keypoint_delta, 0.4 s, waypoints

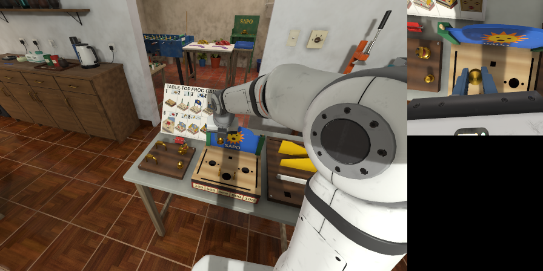R 71 430 512, 3 94 35, 100 1 -10, 23. Base. Camera 603, 0 63 77, 100 0 0

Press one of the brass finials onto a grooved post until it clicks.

R635449520527500497482500500 B500500500
